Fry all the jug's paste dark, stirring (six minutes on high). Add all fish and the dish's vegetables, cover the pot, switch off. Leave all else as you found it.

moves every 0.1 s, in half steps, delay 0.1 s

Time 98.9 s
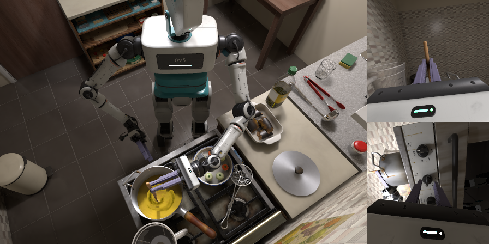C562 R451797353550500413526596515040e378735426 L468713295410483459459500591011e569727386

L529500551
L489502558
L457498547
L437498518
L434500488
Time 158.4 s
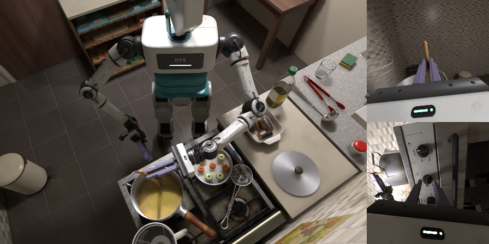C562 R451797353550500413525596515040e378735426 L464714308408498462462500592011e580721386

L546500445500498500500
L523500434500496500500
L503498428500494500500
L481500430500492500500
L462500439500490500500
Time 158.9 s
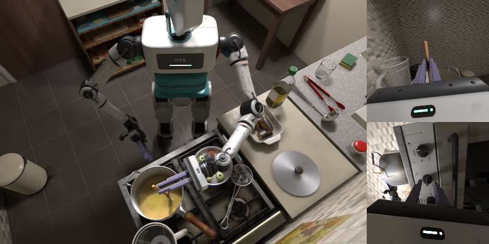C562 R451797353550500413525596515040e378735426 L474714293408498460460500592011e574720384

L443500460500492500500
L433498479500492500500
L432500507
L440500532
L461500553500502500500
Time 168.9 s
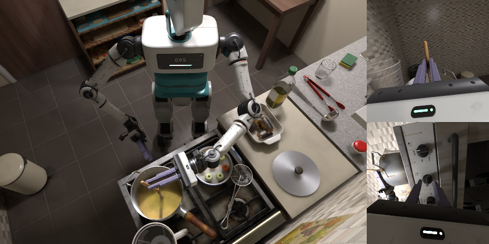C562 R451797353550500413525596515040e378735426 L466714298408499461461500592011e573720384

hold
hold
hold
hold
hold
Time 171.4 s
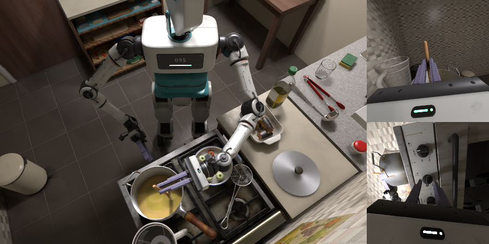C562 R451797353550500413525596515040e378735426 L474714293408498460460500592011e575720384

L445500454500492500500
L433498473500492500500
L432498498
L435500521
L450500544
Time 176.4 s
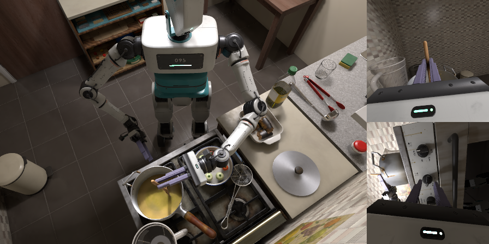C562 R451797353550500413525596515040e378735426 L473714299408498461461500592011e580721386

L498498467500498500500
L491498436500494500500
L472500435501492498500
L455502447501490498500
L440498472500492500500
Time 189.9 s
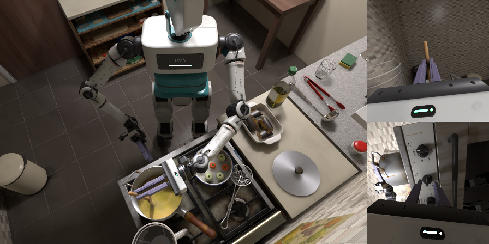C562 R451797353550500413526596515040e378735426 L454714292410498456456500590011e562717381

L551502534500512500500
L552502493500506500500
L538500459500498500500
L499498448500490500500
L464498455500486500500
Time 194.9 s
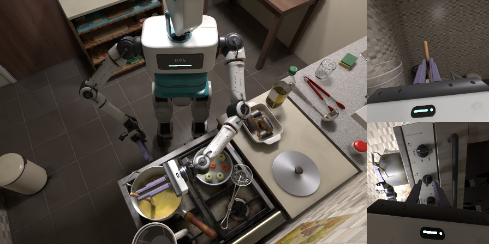C562 R451797353550500413525596515040e378735426 L456714289410498456456500590011e560717380

L513498570500510500500
L538500561500510500500e572500514
L556500544500508500500
L567500516500506500500
L569500494
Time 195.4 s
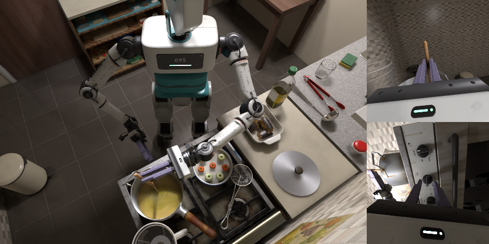C562 R451797353550500413525596515040e378735426 L458714305408498460460500592011e577718384

L562500469
L551500454
L529500466500498500500
hold
hold
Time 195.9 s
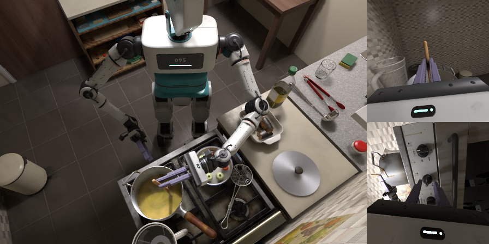C562 R451797353550500413525596515040e378735426 L474714300407498462462500593011e581719386

hold
hold
L502500468500498500500
L502498436500494500500
L486500428500494500500
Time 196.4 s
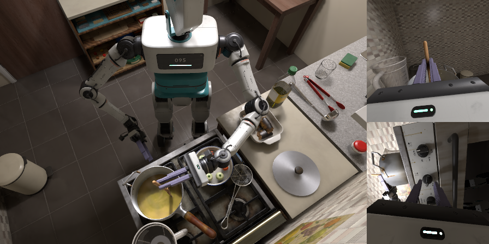C562 R451797353550500413525596515040e378735426 L475714297408498461461500592011e580719385

L469500433500492500500
L449500449500492500500
L437498468500492500500
L431500489
L431500511
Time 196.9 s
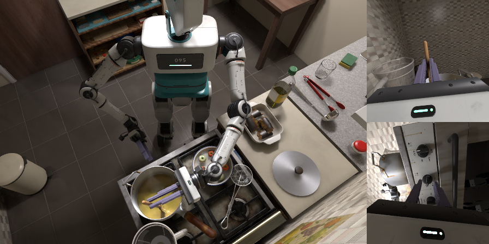C562 R451797353550500413525596515040e378735426 L465714282410498456456500590011e558714379

L439500534
L453500552
L476500566500504500500
L497500572500508500500
L522500567500510500500
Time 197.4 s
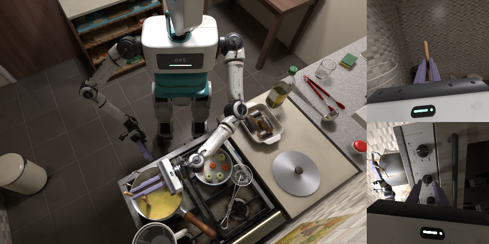C562 R451797353550500413526596515040e378735426 L450714292411498455455500589011e558717380

L543500558500510500500
L559500535500508500500e568502514
L567498505500506500500e551500512
L560498475e522498505
L544500451500500500500e491498496
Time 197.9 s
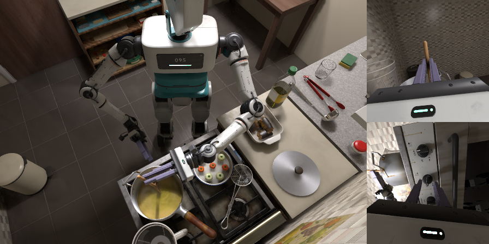C562 R451797353550500413525596515040e378735426 L462714303408499461461500592011e577718384

L510500437500492500500e462494487
L477500439500488500500e442490483
L453498468500488500500e449494488
L445500503e470498494
L467500538500502500500e507506503
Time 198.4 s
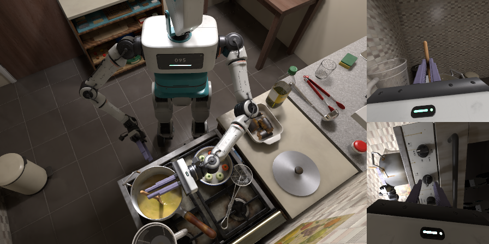C562 R451797353550500413525596515040e378735426 L463714290410499456456500590011e567717381

L501498556500512500500e539506509
L537500541500512500500e549506511
L556500510e541504510
L551500471497500501500e510500502
L530500441499494502500
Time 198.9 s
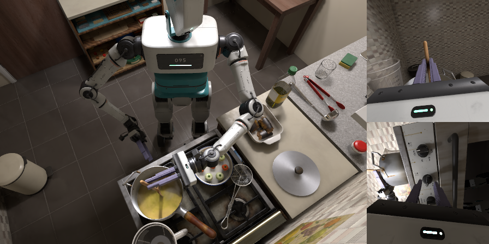C562 R451797353550500413525596515040e378735426 L465714299408499461461500592011e575718383

L493500432500492500500
L464500440501490498500
L441498463500492500500
L434498488500494500500
L435500517
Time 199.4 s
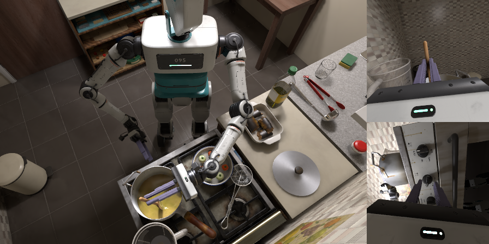C562 R451797353550500413525596515040e378735426 L462714285410498456456500590011e560715380

L442500541500500500500
L463500560500504500500
L485500569500506500500
L510500571500508500500
L531500568500510500500
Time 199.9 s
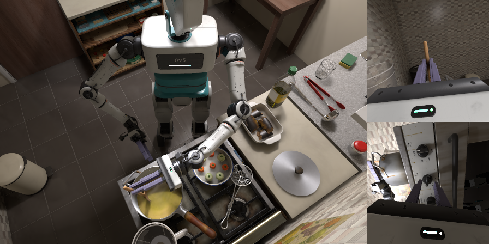C562 R451797353550500413526596515040e378735426 L450714296410498456456500590011e562717381

L550500553500508500500
L562500534500506500500
L569500511500506500500
L569498489
L562498465
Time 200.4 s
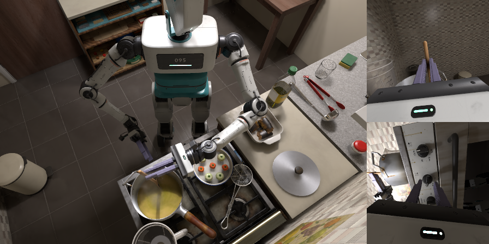C562 R451797353550500413525596515040e378735426 L463714308408499462462500592011e580719385

L550500447500498500500
L528500436500496500500
L510500428500494500500
L485500429500492500500
L467498437500492500500
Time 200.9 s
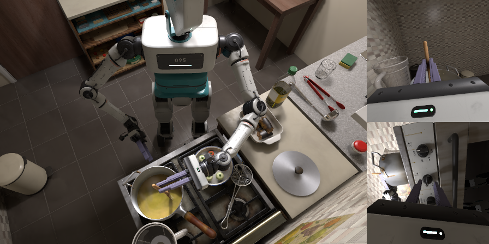C562 R451797353550500413525596515040e378735426 L474714294408498460460500592011e577718384

L448500453500492500500
L436500472500492500500
L432500498
L437498522
L453500548
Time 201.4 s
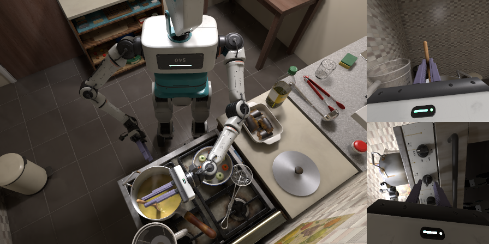C562 R451797353550500413525596515040e378735426 L460714284410498455455500590011e557715379

L474500565500504500500e545512505
L505500567500508500500e563506508
L532500560500510500500e569506511
L553500534500510500500e559508513
L560500501500508500500e539502509
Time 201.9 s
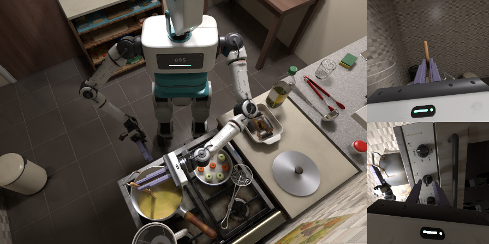C562 R451797353550500413525596515040e378735426 L456714299409499458458500591011e570717382

L542498465500502500500
L520500445500494500500
L505500461500492500500
L502500486
hold
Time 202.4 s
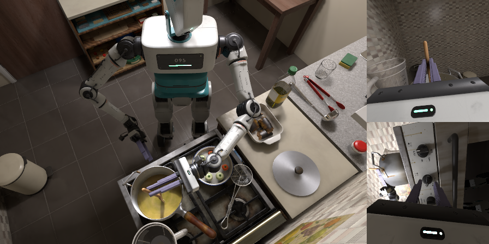C562 R451797353550500413526596515040e378735426 L466714292409499459459500591011e571717382

hold
L501500498
hold
L481498494500498500500
L453498489500494500500
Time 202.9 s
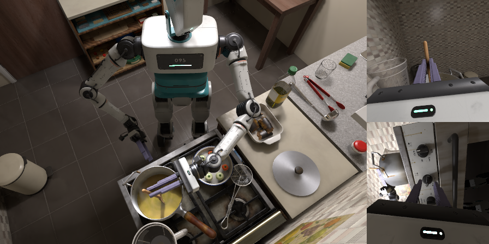C562 R451797353550500413525596515040e378735426 L466714292409499458458500591011e571717382

L445500512500496500500
L463502548500504500500
L503502562500510500500
L536500555500512500500
L558498528
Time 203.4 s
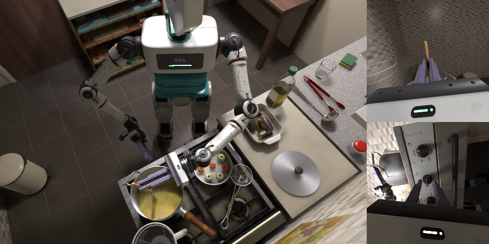C562 R451797353550500413526596515040e378735426 L457714299409499458458500591011e570717382

L566500497
L557500465499500502500
L539500440499496502500
L511500429500494500500
L486498428500492500500
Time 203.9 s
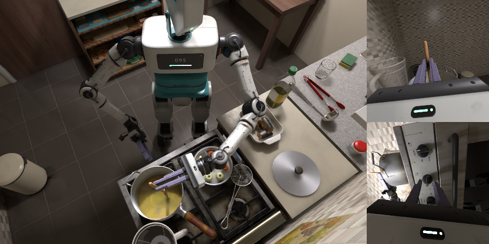C562 R451797353550500413525596515040e378735426 L471714297408498461461500592011e577718384

L462498439500490500500
L443500455
L434500477501494498500
L428500501
L436500526
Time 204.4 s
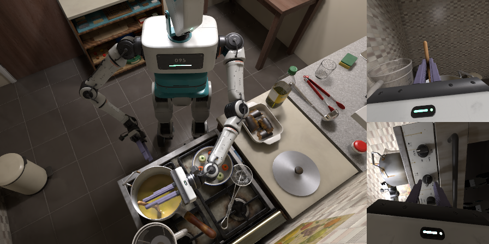C562 R451797353550500413525596515040e378735426 L463714282410498456456500590011e555713379

L445500545
L465500559499502502500
L482500570499506502500
L505500573500508500500
L526500569500508500500
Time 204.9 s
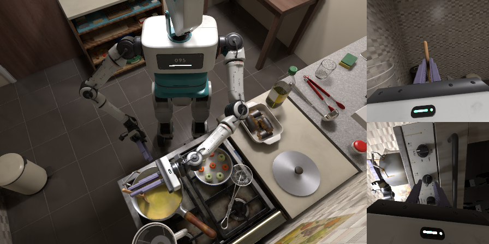C562 R451797353550500413526596515040e378735426 L449714292411498455455500589011e559717380

L545500555500508500500e577496512
L559500541500508500500e572496514
L566498518500508500500e560502518
L569498494
L562498469
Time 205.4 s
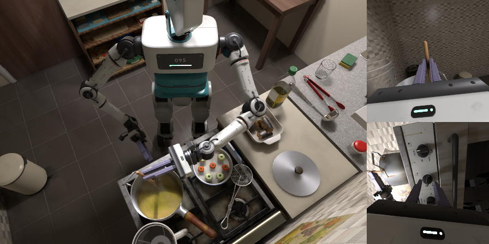C562 R451797353550500413525596515040e378735426 L461714307408498461461499592011e579718384

L551498449
L528500436500496500500
L505500429498492499500
L479500435500490500500
L455500445500490500500
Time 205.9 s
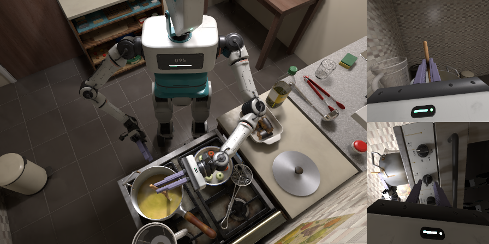C562 R451797353550500413525596515040e378735426 L472714294408498460460500592011e575717383

L440498472500490500500
L435500502
L449500531500498500500
L470500557500504500500
L506500559500510500500
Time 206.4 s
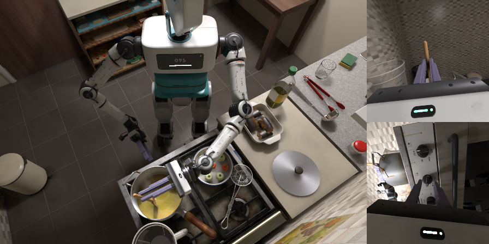C562 R451797353550500413526596515040e378735426 L457714289411498455455500589011e563716380

L540500546500514500500
L551500508500508500500
L542498465500498500500
L509500445500492500500
L469500449500488500500
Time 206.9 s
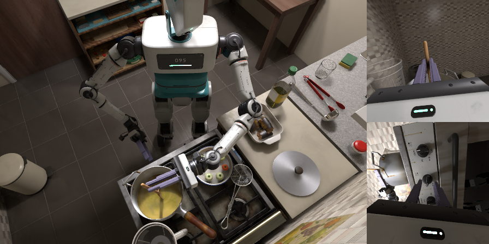C562 R451797353550500413525596515040e378735426 L464714297408498460460500592011e572717382

L446498478
L440498515
L457500547500502500500
L481500568500508500500
L516500567500510500500
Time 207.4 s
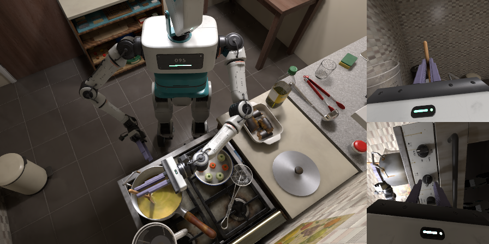C562 R451797353550500413526596515040e378735426 L454714294410498456456500590011e563717381

L541500558500510500500
L559500535500508500500
L569500511e552500515
L568500482e534498512
L558498459e509498504
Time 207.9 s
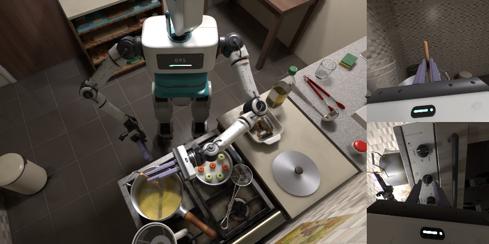C562 R451797353550500413525596515040e378735426 L463714306408499461461500592011e580718385

L539500440500498500500e483496493
L520500430500494500500e462490482
L496498429500492500500
L477498430500492500500
L454500443498492499500
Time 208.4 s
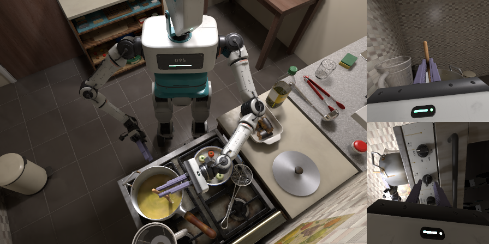C562 R451797353550500413525596515040e378735426 L474714290409498459459500591011e574716382

L439502460500492500500
L432500481500492500500
L430500502
L451500508
L481500505
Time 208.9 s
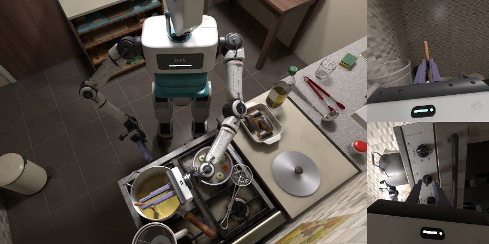C562 R451797353550500413525596515040e378735426 L460714281411498455455500589011e553713379

hold
hold
hold
hold
hold
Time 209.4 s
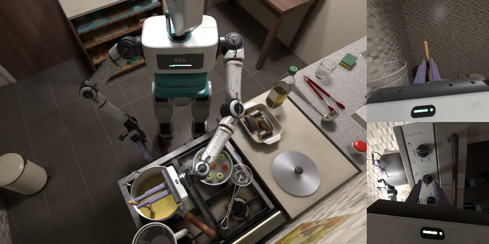C562 R451797353550500413525596515040e378735426 L455714282411498454454500589011e552713379

L479500524
L461498549500502500500
L467498564500504500500
L491500570500506500500
L517502570500508500500
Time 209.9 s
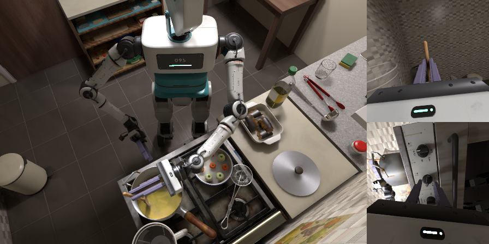C562 R451797353550500413526596515040e378735426 L450714291411498455455500589011e557716380

L535500564500510500500
L553500545500510500500
L565498522500508500500
L566498492
L558498468
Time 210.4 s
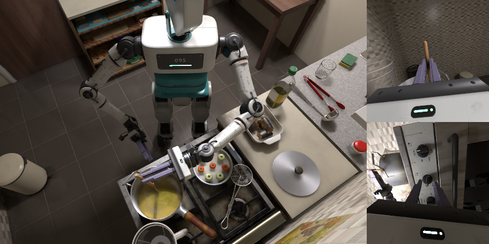C562 R451797353550500413525596515040e378735426 L460714305408499461461500592011e576718383

L537500446500498500500
L510500433500494500500
L477498439500490500500
L452500459500488500500
L445500497
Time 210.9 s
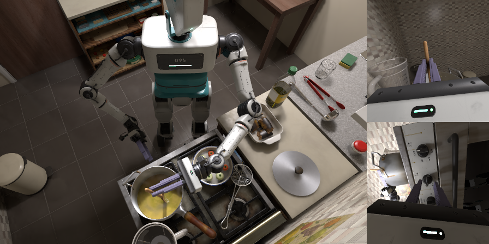C562 R451797353550500413525596515040e378735426 L467714291409499459459500591011e570717382

L455500531500498500500
L490500552500508500500e534502507
L527500552500514500500e552500510
L549498518e544498509
L552500478500502500500
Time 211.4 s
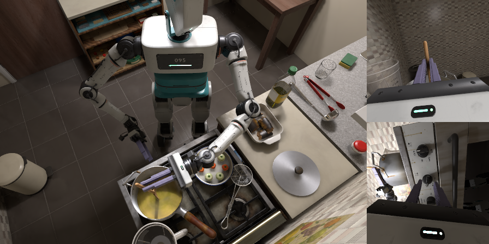C562 R451797353550500413526596515040e378735426 L460714297409499459459500591011e572717382

L528500447500494500500
L497498434500490500500
L462498446500490500500
L439502469500490500500
L433500501
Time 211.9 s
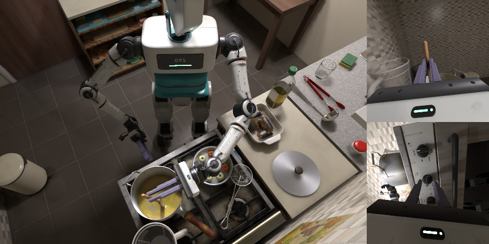C562 R451797353550500413525596515040e378735426 L464714287410499457457500590011e564715380

L439498529500500500500
L455500553500504500500
L477500566500506500500
L504500571500508500500
L526500569500508500500
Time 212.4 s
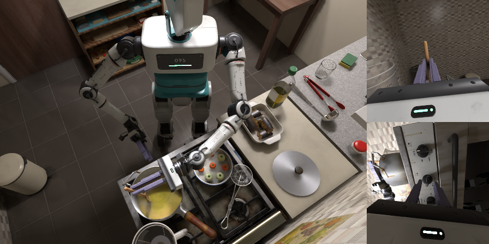C562 R451797353550500413526596515040e378735426 L450714295410498456456500590011e562716380

L547500556500508500500
L560500537500508500500
L568500513
L569500489
L560500468
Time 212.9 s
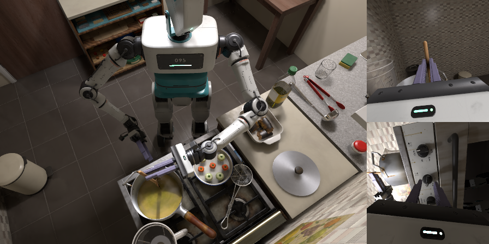C562 R451797353550500413525596515040e378735426 L463714308408499462462500592011e581718385

L551498449
L533498436500496500500
L511500429500494500500e456486480
L488500428500492500500e437482474
L469500433500492500500
